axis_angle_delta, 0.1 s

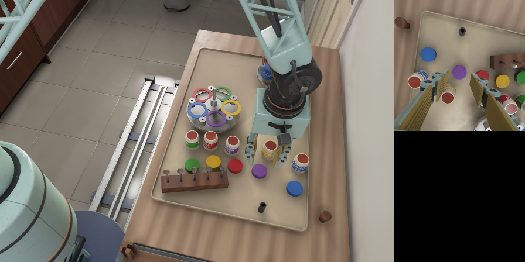R 309 -670 912, 0 0 -100, -9 100 0, 58. Camera -180 -590 1684, 57 13 -81, 23 -97 0

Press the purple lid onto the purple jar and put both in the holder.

position: 0.0 0.1 -1.5
